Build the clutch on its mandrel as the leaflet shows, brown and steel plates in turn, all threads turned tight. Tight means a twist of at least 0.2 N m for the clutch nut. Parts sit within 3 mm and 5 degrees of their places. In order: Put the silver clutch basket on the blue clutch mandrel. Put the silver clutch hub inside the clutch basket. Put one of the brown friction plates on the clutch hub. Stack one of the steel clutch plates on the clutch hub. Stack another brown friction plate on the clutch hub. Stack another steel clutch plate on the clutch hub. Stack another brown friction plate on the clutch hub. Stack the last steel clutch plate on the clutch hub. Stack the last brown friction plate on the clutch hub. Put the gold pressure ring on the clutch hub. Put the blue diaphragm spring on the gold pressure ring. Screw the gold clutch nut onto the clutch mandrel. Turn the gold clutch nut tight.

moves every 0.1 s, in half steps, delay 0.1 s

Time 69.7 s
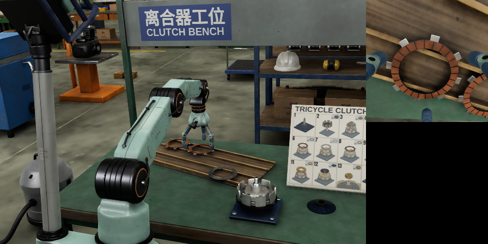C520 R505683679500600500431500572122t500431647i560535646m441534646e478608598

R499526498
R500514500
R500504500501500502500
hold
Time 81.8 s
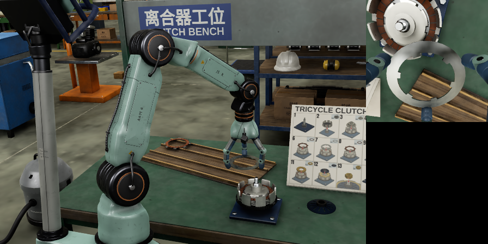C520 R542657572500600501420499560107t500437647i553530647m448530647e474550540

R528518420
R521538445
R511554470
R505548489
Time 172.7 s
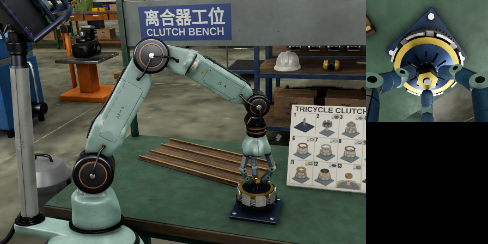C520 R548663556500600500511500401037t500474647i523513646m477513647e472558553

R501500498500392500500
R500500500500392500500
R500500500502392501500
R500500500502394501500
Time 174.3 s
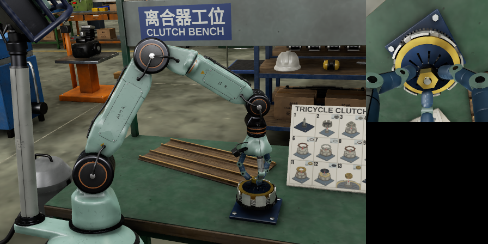C520 R548663556500600500488500599037t500474647i523513646m477513647e472558553

R497500500503392500500t500505500i497498500m504497500
R498500499500392500500
R500500500500400500500t500505500i497498500m504497500
R502500501500436500500t500505500i496498500m505498500
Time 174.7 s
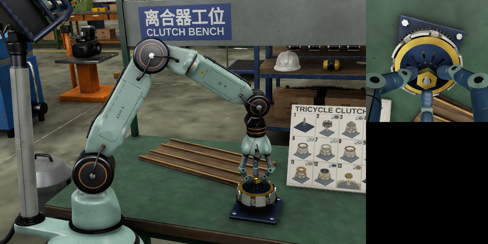C520 R548663556500600500414500551031t500477647i521512646m480512647e472558553

Rt500505500m505498500
Rt500500499i496498501m505498500
Rt500503499i498499499m503498498
R498500499500508500500t500507497i493496496m508495495
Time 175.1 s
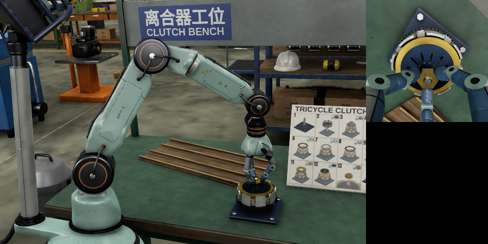C520 R548663556500600500403500525025t500481647i519511647m483510647e472558553

R500500500500544500500t500512495i488493493m513493493
R500500500500584500500i487493493m514492493
R498500499500604500500m513492493
R498498499500606500500
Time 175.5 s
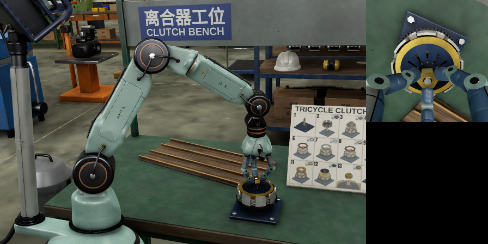C520 R548663556500600500416500555022t500482646i518509646m485510646e472558553

R500498500499608502500
R500498500499606502500m512492493
R500498500498606499500
R498500499498606499500
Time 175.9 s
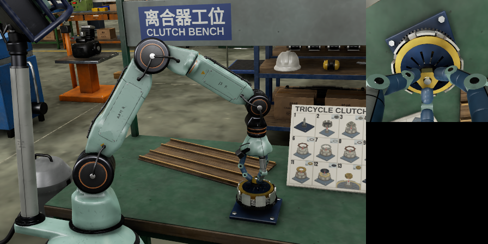C520 R548663556500600500482500598022t500481646i518509646m484509646e472558553

R500498500500608500500
R500498500500608500500
R500500500500608500500
R499498502500606500500
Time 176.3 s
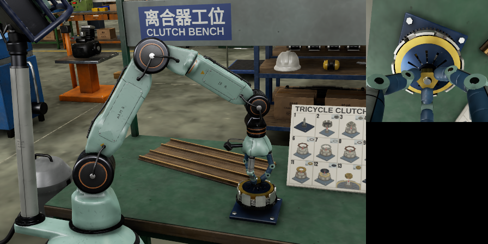C520 R548663556500600500559500581022t500481646i518509646m484509646e472558553

R499498502500606500500
R500500500500606500500
R500498500500608500500
R500498500500608500500
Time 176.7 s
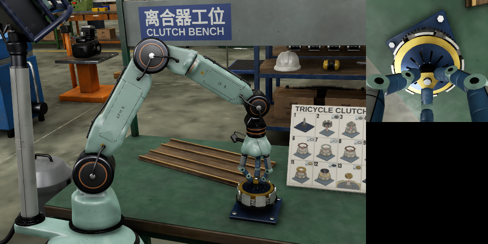C520 R548663556500600500599500513022t500481646i517509646m484509646e472558553

R502498501500606500500
R502498501500608500500
R502498501500606500500
R500498500500608500500
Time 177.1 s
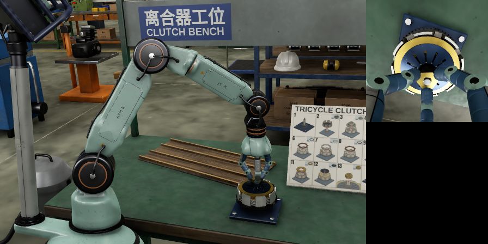C520 R548663556500600500584500446022t500481646i517509646m484509646e472558553

R500498500497608500500
R502498501497606500500
R502498501500606500500
R500500500500608500500
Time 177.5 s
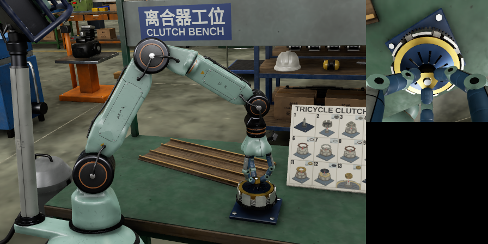C520 R548663556500600500509500400022t500481646i517510646m484509646e472558553

R500500500498608499500m512491493
R500498500498600499500t500508497i491495496m509493496
R500498500500566500500t500503499i497498499m503498499
R500498500500528500500t500499500i501501500m499501500
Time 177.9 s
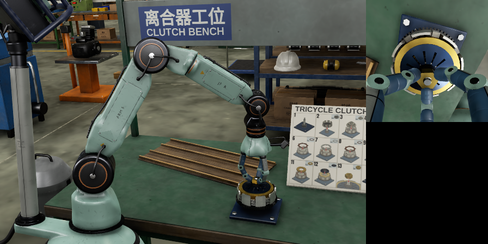C520 R548663556500600500436500424022t500481646i517510646m484509646e472558553

Rt500497500i502502500m497502500
R500500500t500495500i504503500m496502500
Rt500494500i505503500m495503500
Ri503501500m496502500
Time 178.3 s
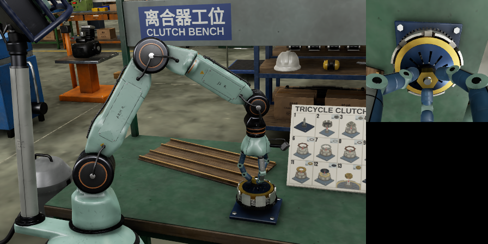C520 R548663556500600500427500432029t500478647i520512646m481511647e472558553

R500500500500494500500
R500500500500456500500
R500500500500414500500
R500500500500396500500
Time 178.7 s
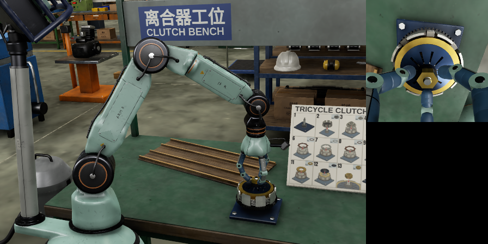C520 R548663556500600500437500423037t500474647i523513646m477513647e472558553

R498500499502394501500i500501501
R498500499502392501500
R501500498500392500500
R501500498500392500500
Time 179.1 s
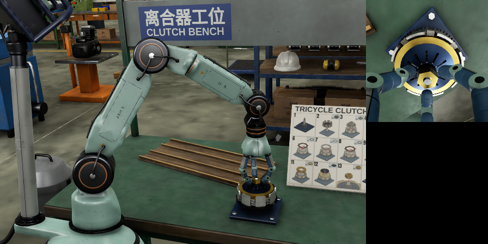C520 R548663556500600500511500401038t500473647i523513647m477513647e472558553

R500500500502392501500
R500500500502394501500
R500500500501394498500
R500500500501392498500
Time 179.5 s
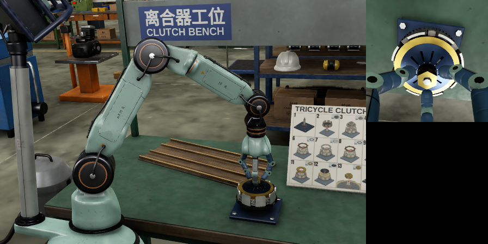C520 R548663556500600500580500440038t500473647i523514647m477513647e472558553

R500500500500392500500
R501500498500394500500
R502502501502392501500
R500500500502392501500
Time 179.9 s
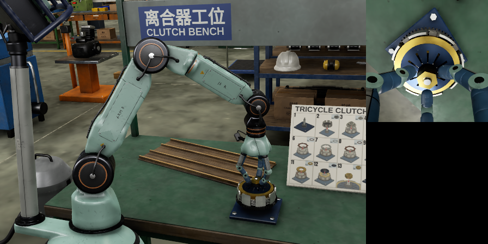C520 R548663556500600500599500516038t500473647i523514647m477513647e472558553

R500500500500392500500
R500500500500392500500
R500500500500392500500
R500500500500392500500
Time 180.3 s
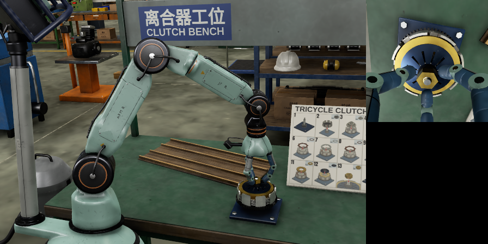C520 R548663556500600500556500583038t500473647i523514647m477513647e472558553

R500500500501392498500
R499500502503394500500
R500500500500392500500
R500500500500392500500
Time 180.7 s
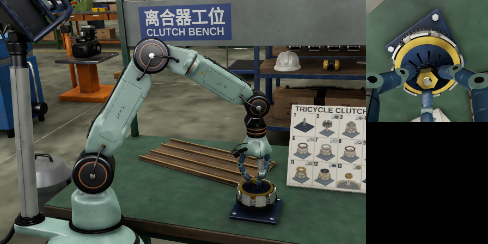C520 R548663556500600500478500598038t500473647i523514647m477513647e472558553

R500500500500394500500t500505500i495497500m504497500
R500500500500394500500
R500500500500400500500t500505500i495497500m505498500
R500500500500438500500t500505500i495497499m505498500
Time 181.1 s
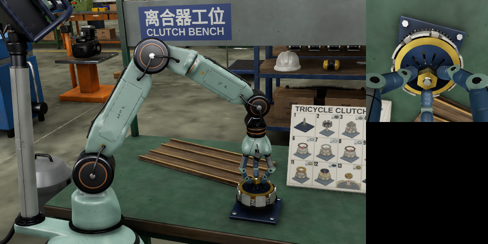C520 R548663556500600500414500551031t500477647i520512647m480511647e472558553

R500500500500476500500t500505500i495497500m505498500
Rt500501499i499499499m501499499
Rt500510495i487492493m513493493
R500502500500508500500t500520489i475485483m525486484
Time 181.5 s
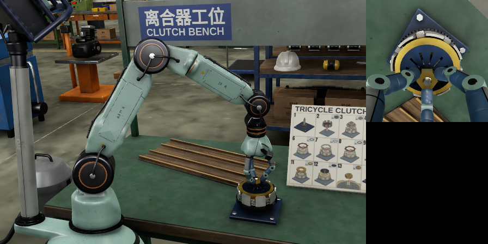C520 R548663556500600499403500525025t500480647i517511648m482510647e472558553

R500500500500546500500t500526485i468481476m532482477
R500498500500588500500
R500498500500606500500m530482478
R500498500500610500500
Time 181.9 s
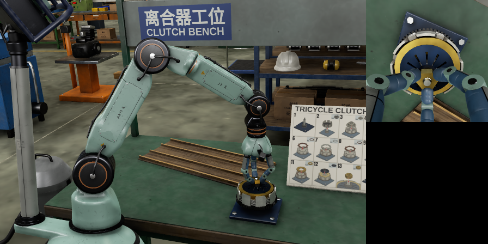C520 R548664556500600500417500556021t500482646i516509646m484510646e472558553

R500498500500610500500
R500498500498608499500
R500498500497610500500
R500498500500608500500
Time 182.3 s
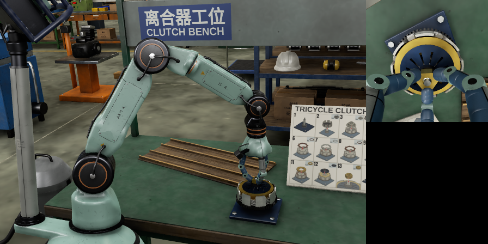C520 R548664556500600500484500599021t500482646i516509646m484510646e472558553

R500498500500608500500
R500498500500610500500
R500498500500608500500
R500498500500608500500
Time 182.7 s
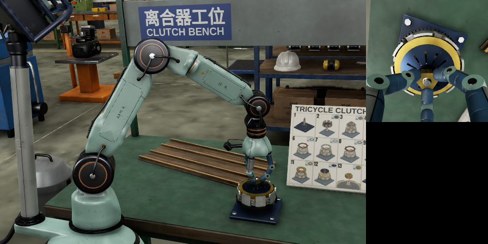C520 R548664556500600500562500578021t500482646i516509646m484509646e472558553

R500498500499608502500
R500498500499610502500
R500498500500608500500
R500498500498610499500
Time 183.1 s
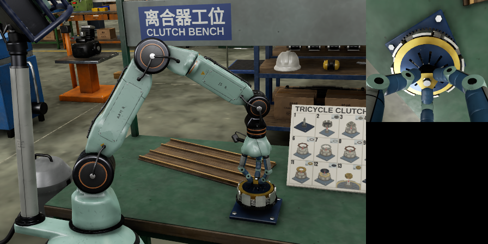C520 R548664556500600500600500508021t500482646i516509646m484509646e472558553

R500498500497608500500
R500498500500608500500
R500498500500610500500
R500498500500610500500i469484477m529482478
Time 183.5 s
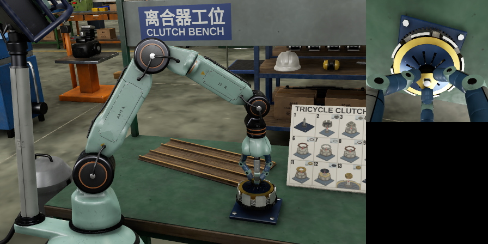C520 R548664556500600500574500433021t500482646i516509646m484509646e472558553

R500498500500610500500
R500498500500606500500
R500498500499588502500
R500498500499570502500
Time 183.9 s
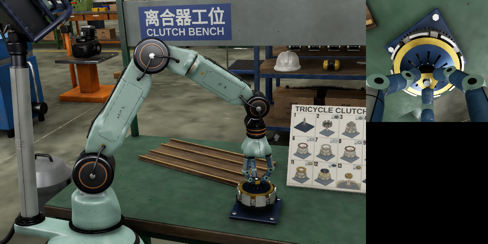C520 R548664556500600500501500400021t500482646i516508646m485510646e472558553

R500498500498562499500i467486477m527479478
R501498498498560499500
R501498498500560500500i464489477m524476479
R501498498500562500500
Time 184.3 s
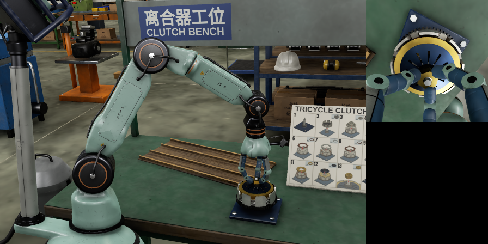C520 R548664556500600500454500411021t500482646i519505646m488513645e472558553

R501498498500562500500i462492476m521473479
R502498497500558500500
R501498496499538502500t501525486i460495476m518469479
Rt501525485i463498477m519466477
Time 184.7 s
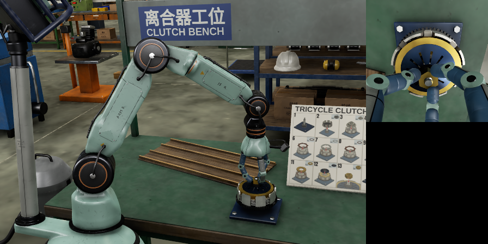C520 R548664556501600500421501439022t500482646i518502645m490517645e472558553

Rt501524486i466501480m521465477
Rt501524486i466502480m520464476
Rt501519490i473500485m518471482
Rt500507497i491499496m507492496
Rt500499500i501501500m499501500
Rt500497500i502502500m497501500
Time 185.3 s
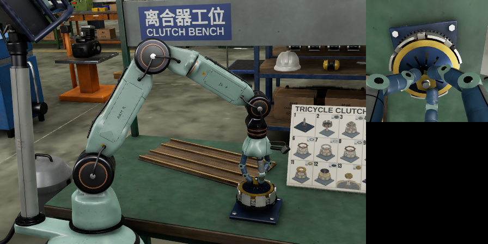C520 R549664556500600500417500444021t500482646i516500645m488517646e473558553

Rt500496500i503503500m495501500
Rt500493500i506508500m492500500
Rt500493500i505511500m492497500
Rt500497501i504512501m495496501
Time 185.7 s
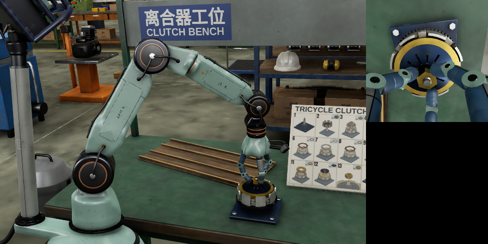C520 R548664556500600500417500444032t500476646i522503645m483518646e472558553

Ri501507501
Rt500501500i499502500m499498500
Ri498499501
Ri499499500
hold
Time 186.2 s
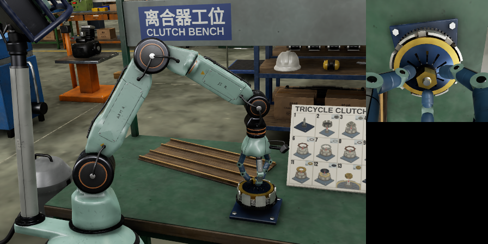C520 R548664556500600500417500444038t500473646i524514647m478514646e472558553

R500500500500494500500
R500500500501462498500
R500500500501426498500t500504500i496498500m503498500
R500498500500408500500
